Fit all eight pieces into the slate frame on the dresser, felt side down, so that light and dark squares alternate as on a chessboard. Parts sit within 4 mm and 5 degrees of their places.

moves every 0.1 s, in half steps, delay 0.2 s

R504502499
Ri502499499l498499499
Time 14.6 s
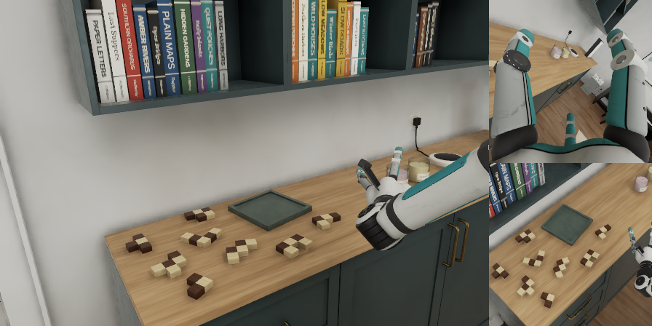C518 R593588453546507588583530454158t500410647i585472647m553573647r447573647l415472647e620520334

Ri510497495l490497495
Ri519494490l481494489
Ri518494489l482494489
Ri517495487l484495489
Rl489496491
Ri509497492l493498494
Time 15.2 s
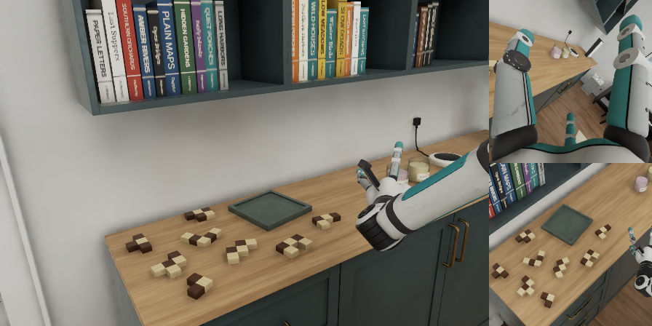C518 R593588453546507588583530454158t500410647i604466637m553573647r447573647l396466637e620520335

hold
Ri504499496
Ri502499498 B503500500
B510501500
B520502500
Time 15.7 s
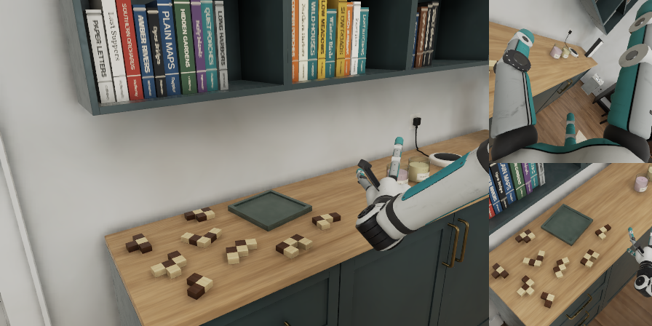C518 R593588453546507588583530454158t500410647i612464630m553573647r447573647l388464629e620520335

B530502500
B539502500
B545503500
B549504500
B551504500
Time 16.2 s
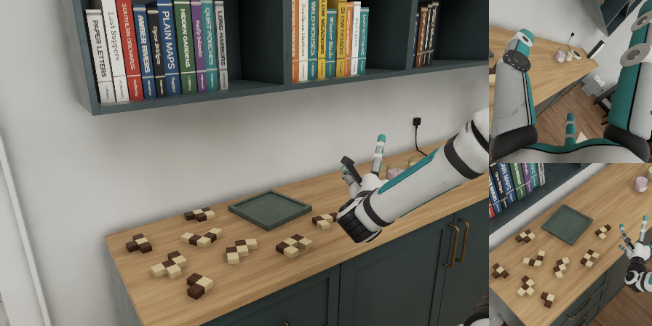C518 R584588462546507588583530454158t500410647i613463629m553573647r447573647l388464629e611520344

B551504501
B549503501
B545503500
B539503500
B530502500
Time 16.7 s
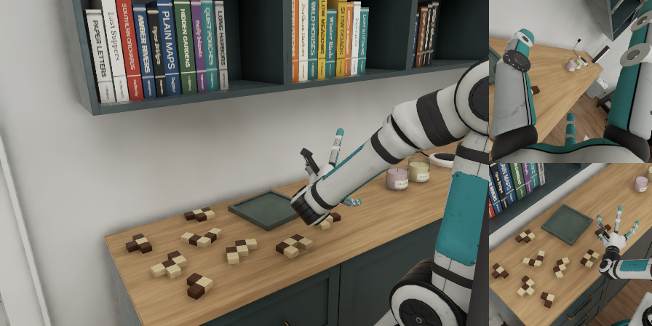C518 R564588482546507588583530454158t500410647i613463629m553573647r447573647l388464629e591520363

B520501500
B513501500
hold
hold
hold
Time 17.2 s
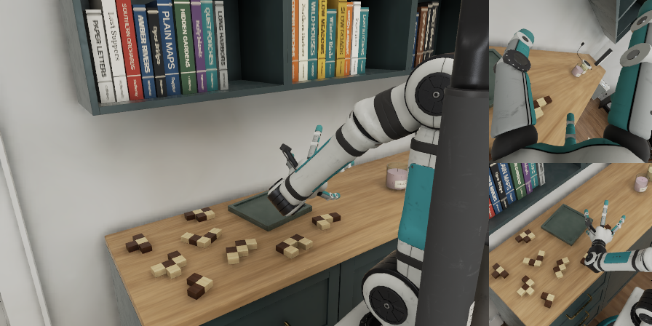C518 R553589492546507588583530454158t500410647i613463629m553573647r447573647l388464629e576519378

hold
hold
R502496499
R502484499e500484500
R502466499e499466502
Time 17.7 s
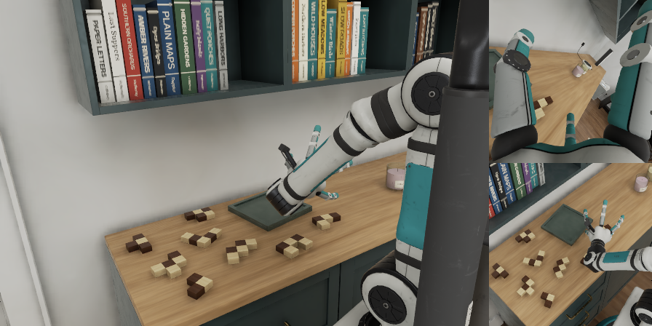C518 R553588492546507588583530454158t500410647i613463629m553573647r447573647l388464629e577519378

R502454501e500456500
R502450501e505458495
R502452499e505460495
R502454499e503460497
R502462501e497458503
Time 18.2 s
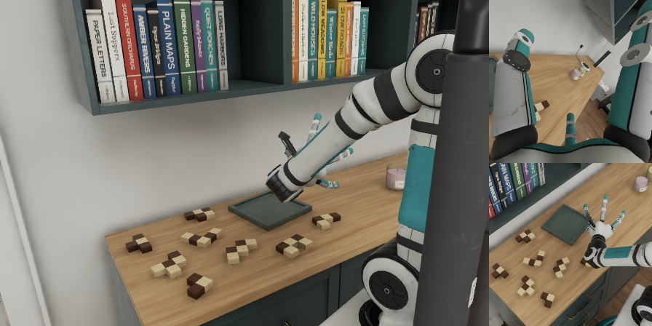C518 R553579492546507588583530454158t500410647i613463629m553573647r447573647l388464629e577511377

R502476501e490462511
Re494482508
R500500500
hold
hold
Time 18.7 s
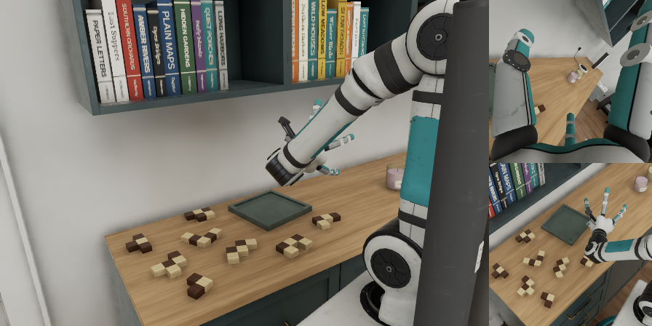C518 R553571492546507588583530454158t500410647i613463629m553573647r447573647l388464629e576501378

hold
R509502504500506508500t500503500m498497500r502498500
R518504506500512516500t500507500m496495500r504495500
R527506507500518525500t500509500m495493500r505493500
R533510508500522531500t500510500m494492500r506492500
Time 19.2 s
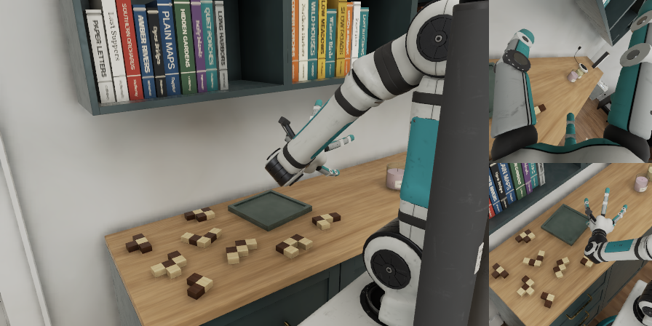C518 R554571492548509587581534452158t500412647i613463629m551571647r449571647l388464629e576502378

R537514507502528537500t500509500m494492500r506491500
R538516504505532540500t500507500m494491500r506491500
R536520503505534542500t500505500m494491500r506491500
R532522502505534540500t500505500m494491500r506491500
R529522500506534540500t500506500m494491500r506491500
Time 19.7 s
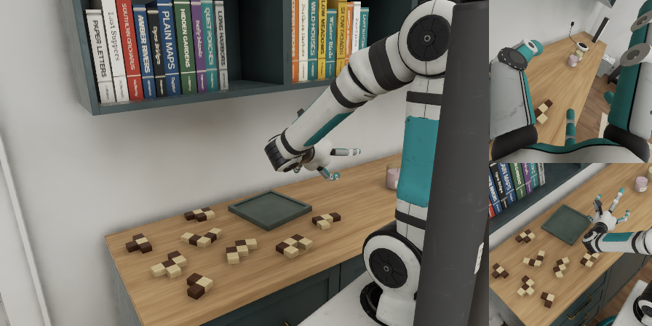C518 R564576493563526573551558436128t500427647i613463629m542558647r458558647l388464629e574501380

R527522499508536539500t500507500m493491500r507491500
R525524500510536537500t500508500m493491500r507491500
R520526499509536535500t500508500m493491500r507491500
R516526498509538535500t500509500m493491500r507491500
R514526498511540534500t500508500m493491500r507491500
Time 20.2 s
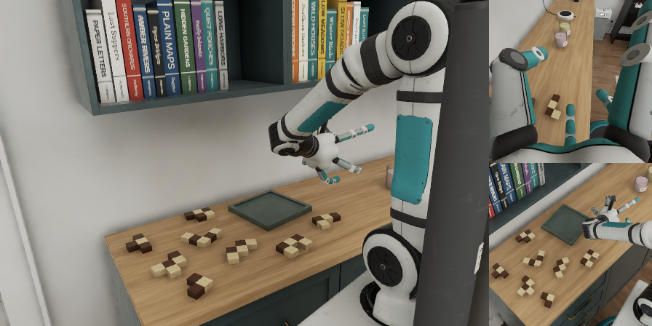C518 R571583493571546553503574433099t500437647i613463629m532544647r468544647l388464629e571501385

R512526499511540534500t500508500m493491500r507491500
R510526497511540534500t500509500m493490500r507490500
R506528498513540532500t500510500m493490500r507490500
R504528501514540529500t500511500m497495500r503495500
R502528501512542530500t500511499m498496499r502496499
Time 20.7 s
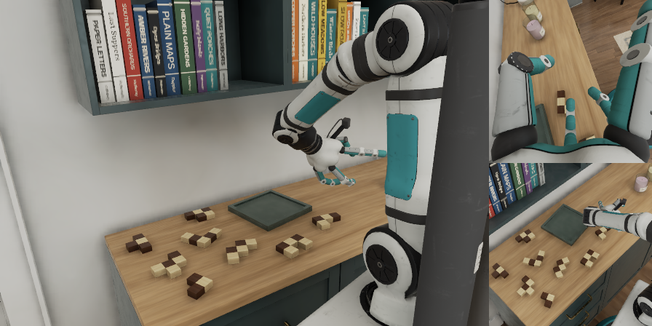C518 R574591491569565532455573450067t500451647i613463629m522531647r478531647l388464629e568502391

R499528502512542530500t500511499
R497528505514542527500t500506500
R495528505513544525500t500504500
R496528507511544526500m498499500r502499500
R494528510511544526500t500507498i498501502m495494498r505494498l503501503
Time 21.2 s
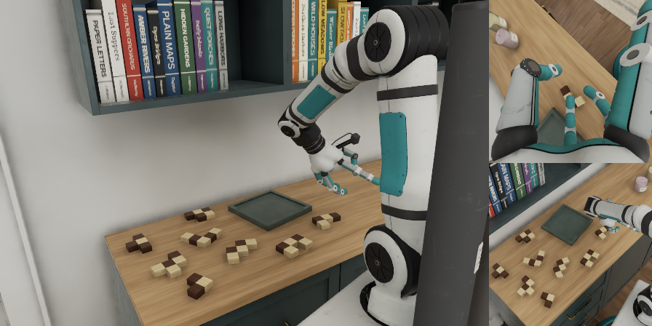C518 R573600492559579515422561485050t500465647i613463629m519526646r481526646l388464629e566503399

R492528510513544525500t500502500i500501500m500500501r500500501l499500500
R491526513513544525500m501502501r499502501
R490526517513546524500i501500499m502503501r498503501
R491526519511546524500
R491526521511546524500
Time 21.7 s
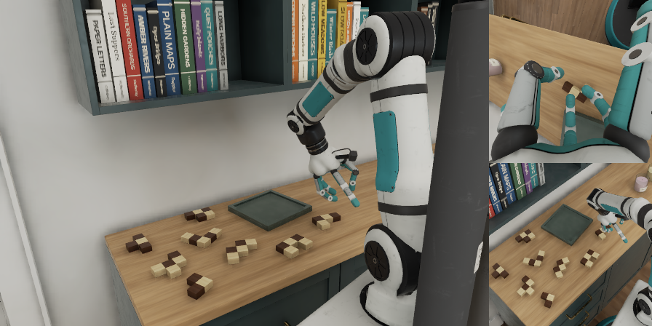C518 R570608495542591503412539528045t500469646i613464629m518525647r482525647l388464630e566504407

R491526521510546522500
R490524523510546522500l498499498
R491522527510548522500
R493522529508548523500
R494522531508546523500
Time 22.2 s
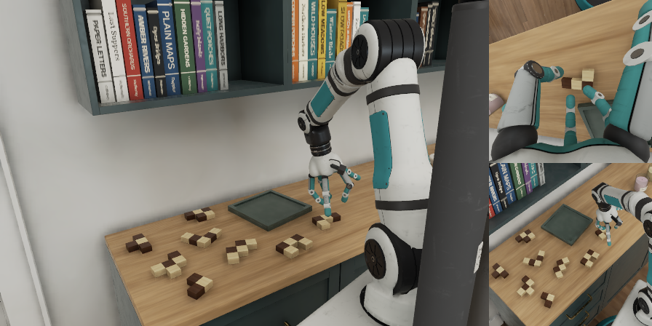C518 R567616501522598498428517568047t500469646i613464629m518526647r482525647l388464630e567507415

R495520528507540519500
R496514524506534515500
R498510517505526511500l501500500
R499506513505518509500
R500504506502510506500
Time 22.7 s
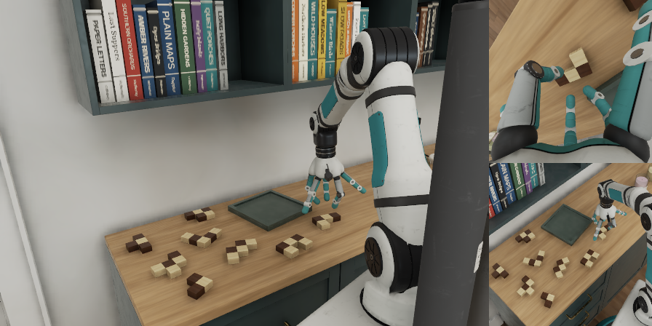C518 R564622509504600499459503591047t500469646i613464629m518526647r482526647l387463629e569510421

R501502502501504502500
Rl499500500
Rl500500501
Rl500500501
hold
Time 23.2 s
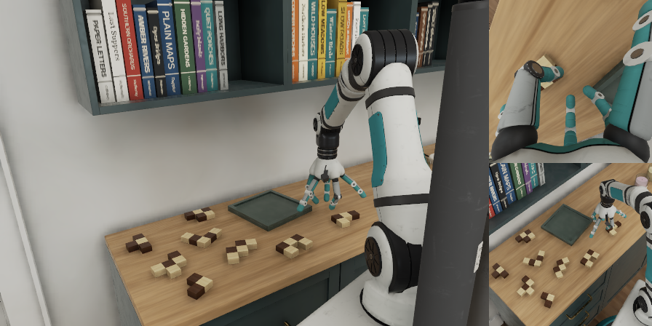C518 R564623511500600500465500594047t500469646i613464629m518526647r482526647l386463628e569510422

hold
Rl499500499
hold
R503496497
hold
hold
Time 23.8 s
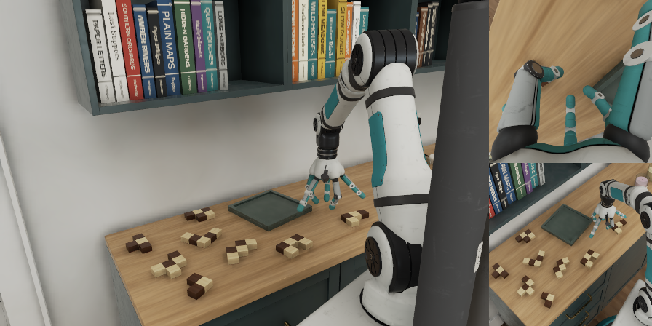C518 R564623511500600500465500594047t500469646i613464629m518526647r482526647l389464631e569510422

hold
R516498500
R535498501
R551498505
R560498507
R570498506
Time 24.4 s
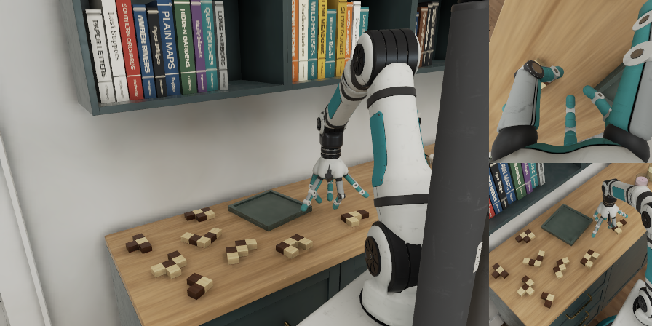C518 R568623511500600500465500594047t500469646i613464629m518526647r482526647l389464631e570510422

R574498507
R557500505500500500500
R536500503
R516498500
R506498498
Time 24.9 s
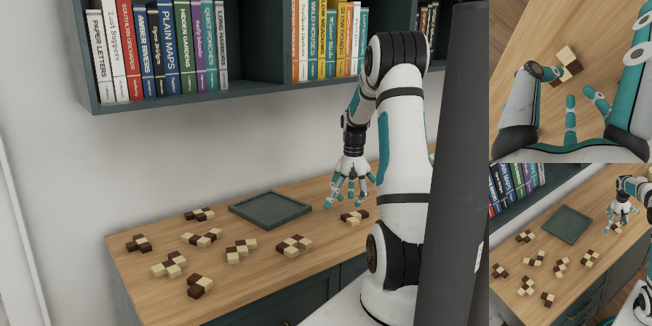C518 R585623513500600500465500594047t500469646i613464629m518526647r482526647l389464631e576511424

R502498499
hold
hold
hold
R498514499
R498530499
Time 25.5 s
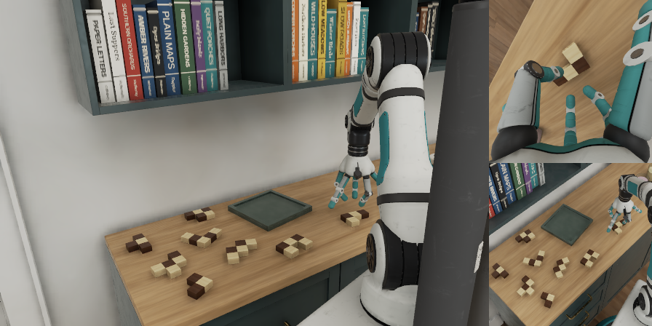C518 R588623514500600500465500594047t500469646i613464629m518526647r482526647l389464631e577512425

R498538499
R498536501
R499528498
R499520498
R499516498
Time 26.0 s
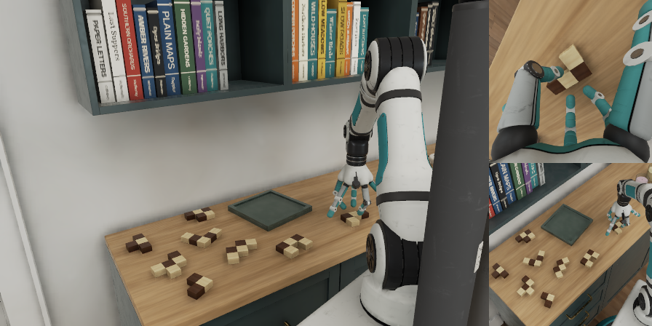C518 R587631514500600500465500594047t500469646i613464629m518526647r482526647l389464631e577514428

R499512498
R501508498
R501504498
hold
hold
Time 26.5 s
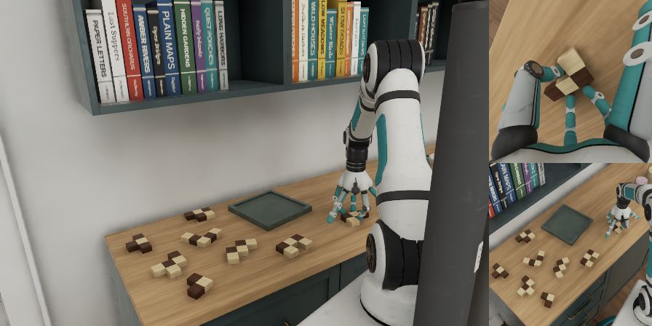C518 R587635514500600500465500594047t500469646i613464629m518526647r482526647l389464631e577515431

hold
Rt500503500m498497500r502497500
Rt500507500m496494500r504494500
Rt500510500m494492500r506492500
Rt500511500m493491500r507491500
Rt500502499i499500501m498497499r502497499
Rt500504497i496501503m498496497r502496497l501500500
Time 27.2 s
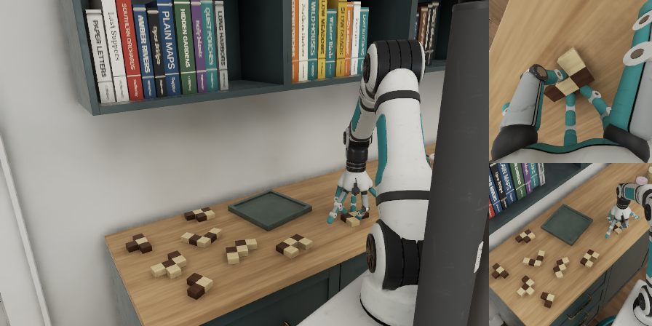C518 R587635514500600500465500594031t500477647i613464629m513519648r487519648l389464631e577515431

Rt500508495i494501505m497494495r503494495l504501503
Ri494502505l506502505
Rt500509496i494502505m497494497r503494497l505502504
Ri494502505m498494498r502494498l503501502
Ri494502504l502500501
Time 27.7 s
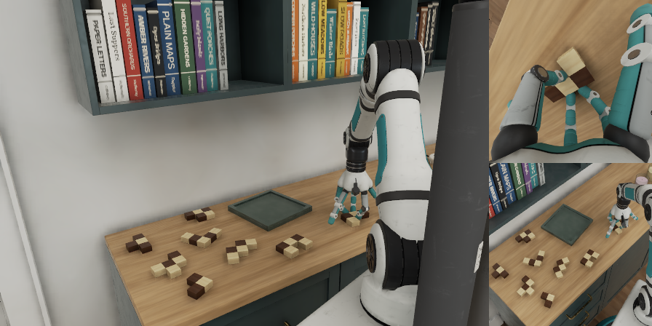C518 R587635514500600500465500594029t500477646i606466635m512518646r488518646l398467638e577515431

Ri494502504
Ri494502504l498499499
R499490498i493502504
R499474498i493502504
R494462502i494502503
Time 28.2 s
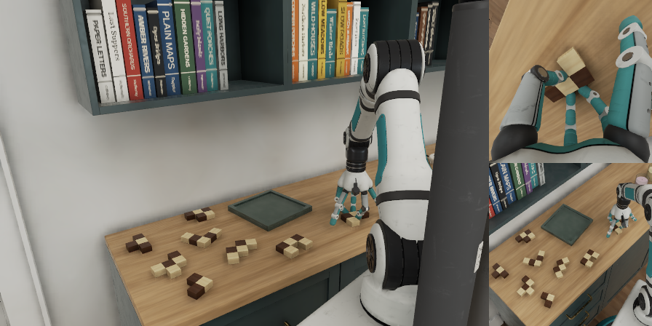C518 R587635514500600500465500594029t500477646i597469641m513518646r487518646l402468641e577515430

R483454505i495502503
R454460512500496500500
R417472524500490500500
R393484535500488500500
R388494536498488499500i499500500m499493497r501493497
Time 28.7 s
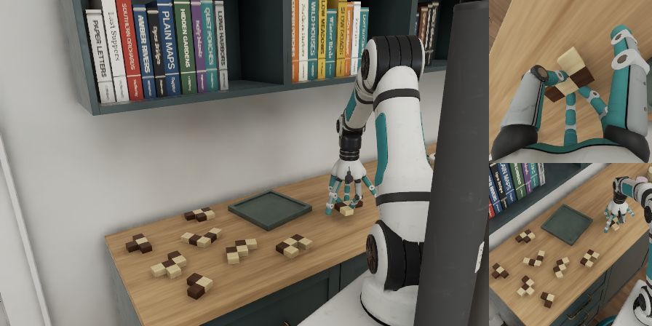C518 R577625517500600500461500592029t500477646i590471645m513518646r487518646l400467640e573513428

R387498534498488499500
R387498534500488500500
R387498534500488500500
R388498536500488500500
R388498536501488502500
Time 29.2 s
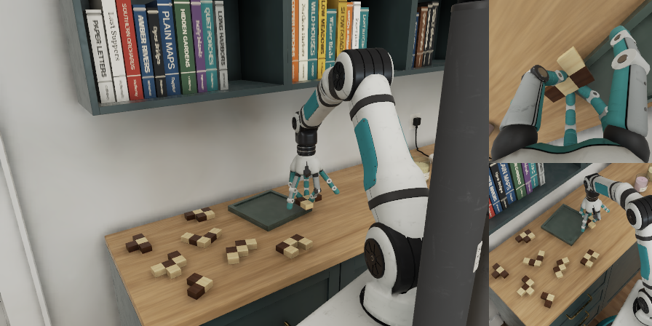C518 R548624527502600499452502588029t500477646i589471645m513518646r487518646l400467640e564518435

R389498534501488502500
R389498534500488500500
R388498536500488500500
R399504531500490500500m500493498r500493498
R417512524500492500500
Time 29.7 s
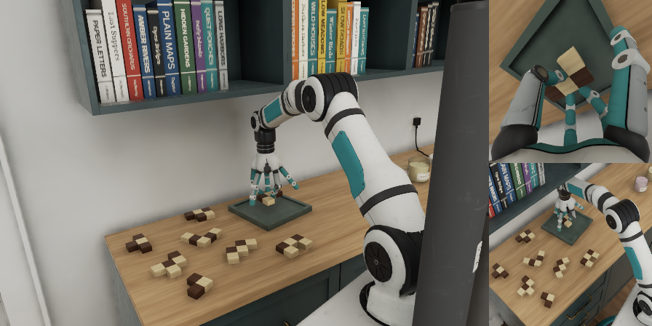C518 R516624537503600498442503582029t500477646i589471645m513518646r487518646l400467640e550530446

R444516517501494502500
R472518510501496502500
R488514503
R498508501
hold
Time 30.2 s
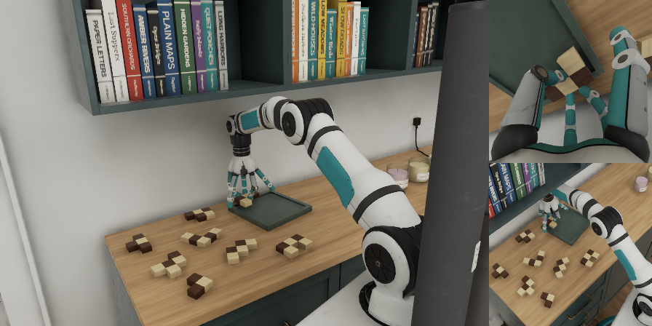C518 R500629543503600498437504578029t500477646i589471645m513518646r487518646l400467640e540545453

hold
hold
R501498498
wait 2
R498500494501498502500
R497504488501498504500
R499506490
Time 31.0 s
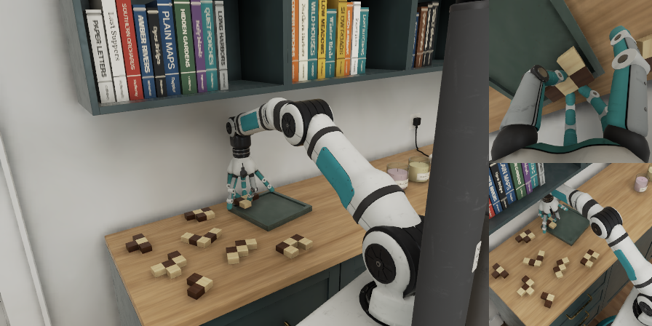C518 R499630543503600498437503578029t500477646i589471645m513518646r487518646l400467640e539545453

R499506496
R498506499
R496504499
R496500499
R498500499
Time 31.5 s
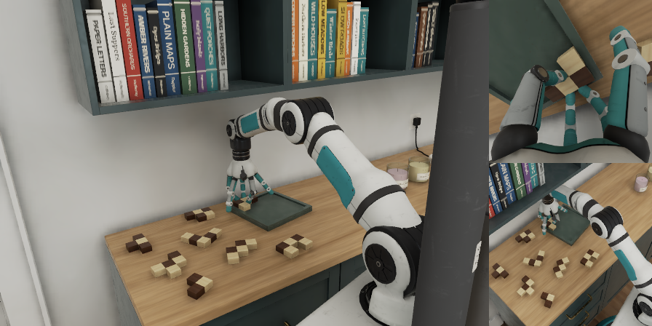C518 R498632542501600498437502577029t500477646i589471645m513518646r487518646l400467640e539545453

R499500498t500510495m501494498r499494498l501501500
hold
Rl502501501
Rl505502503
Rl506502503
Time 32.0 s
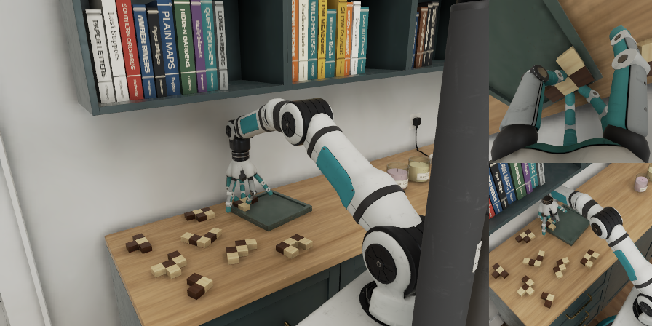C518 R498632542501600498437502577029t500476646i589471645m513517646r487517646l402468641e539545453

hold
Rt500508497m501496499r500495499
Rt500503499m500498500r500498500l498499499
R499498498t500499500m501500500r500501500l497499499
Rm501501500l497499499
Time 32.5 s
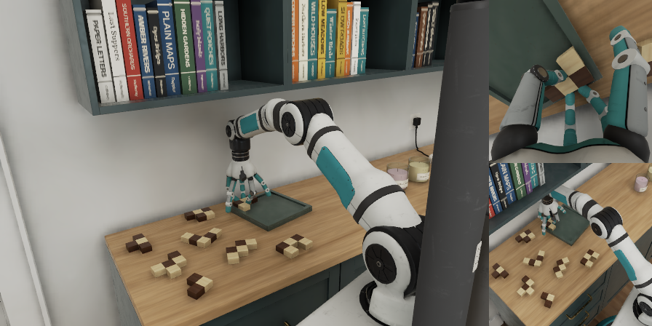C518 R498632542501600498437502577029t500476646i589471645m513517646r486517646l408470644e539545453

Rt500500499r499501499
Rt500500499m501501500
R501494498t500497500m502502500r498502500
R501480498t500493500i508497496m505506500r496506501l495498496
R500468494t500491500i513496492m506509500r494509501l490497493
R495468474502506499500t500490500i513496492m507510500r493510500l488496492
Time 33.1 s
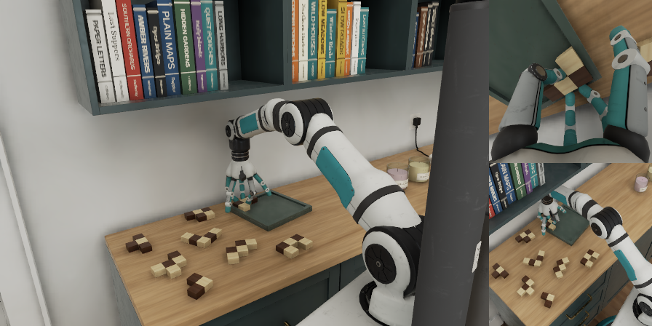C518 R498631542501600498437502577035t500472647i589471645m515519646r485520646l404469642e539544453

R486476448502514499500t500490500i513496491m507510500r493510500l489496491
R477486415500522500500t500489500i510497493m507510500r493510500l492497493
R471492392500528500500t500489500i508497494m507510500r493510500
R468496380500530500500t500491500i506498495m506509500r494509500
R467498378500532500500t500495500
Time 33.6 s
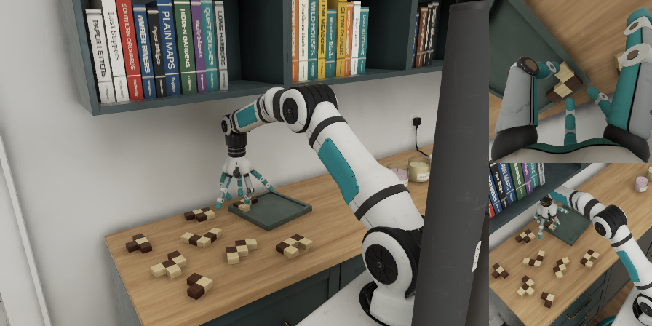C518 R494625528501600499447502585069t500456647i608465633m525534646r475534647l390464631e539530440

R468498380498532501500r498503500l499500499
R468498380499530502500
R468498380501530502500
R468496380500532500500
R468498380498532501500
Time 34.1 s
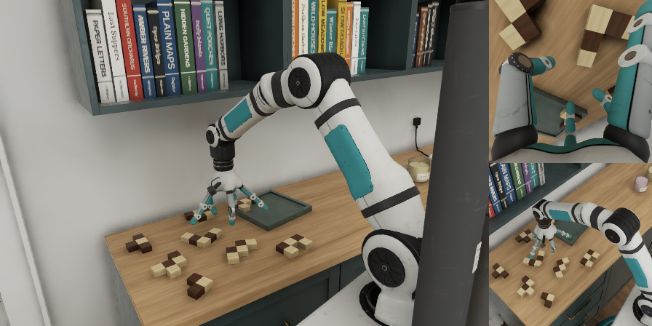C518 R484625494500600500475500597085t500449647i612464630m530541646r470541647l388463629e541516421

R468498382498532501500
R468498382498532501500
R468498380498530501500
R470498380500530500500
R469500386501530502500
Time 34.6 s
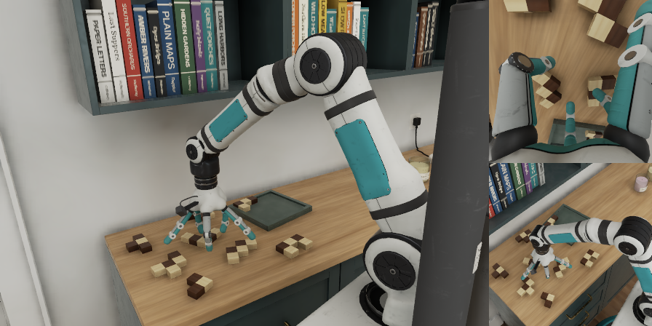C518 R475625464500600500503500600085t500449647i612464630m530541646r470541647l387463629e542510408

R474508403499526502500
R482516426498520501500
R490520455498512501500
R497518480498506501500
R500512494
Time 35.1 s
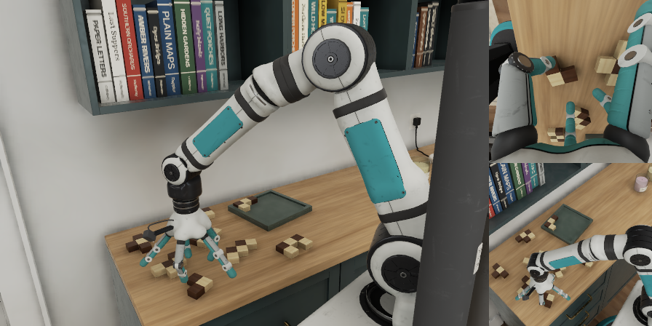C518 R467628435500600501529499596085t500449647i612464630m530541646r470541647l387463629e542507398

hold
R502500499
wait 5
R504498501
hold
hold
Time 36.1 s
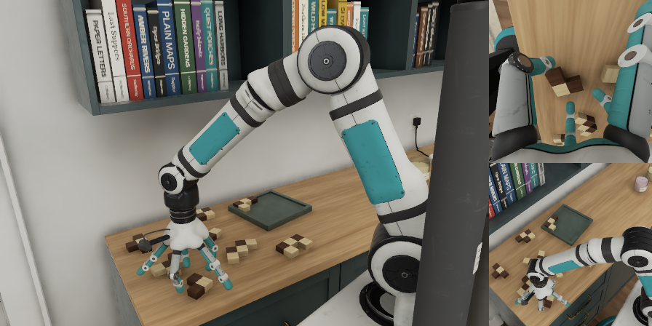C518 R466631433500600500530500595085t500449647i612464630m530541646r470541647l387463629e541508398

hold
R508508500500498500500t500504500m498497500r502497500
R514516498t500507500m496494500r504494500
R512518499t500510500m494492500r506492500
R504516501t500511500m494491500r507491500
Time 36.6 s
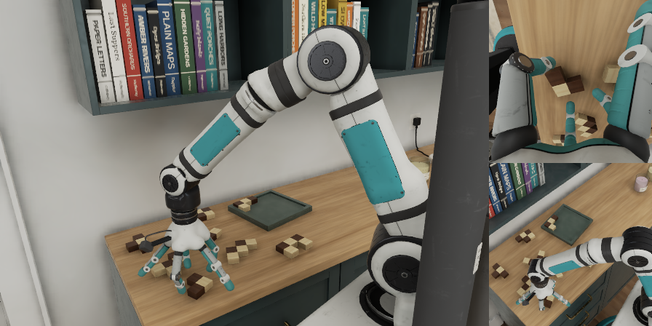C518 R468633433500600500530500596079t500453647i612464630m528539647r472539647l387463629e541508398

R502510501t500511500m493491500r507491500
R502504499t500502500m499499500r501499500
R504502499t500504498i500500499m498498499r502497498l502501502
Rt500507497i497501503m497496498r504494497l505502504
Rt500508497i494502505m496495498r505493497l506502505
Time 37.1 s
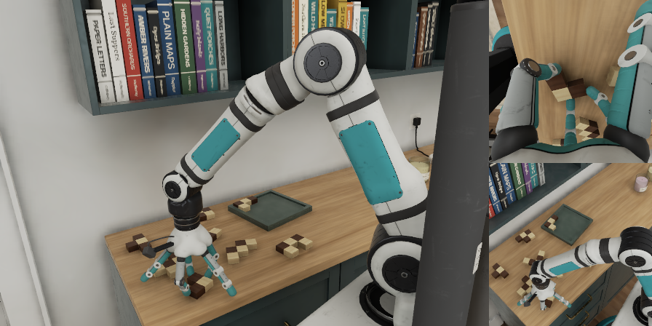C518 R468635433500600500530500596060t500463647i611464631m522531647r477532647l388464629e539509399

Rt500508497i494502505m496495498r505492497l506502505
Ri494502505r505492498l506502505
Rt500508498i494502505l506502505
R502494499l506502504
R502480499l507502504
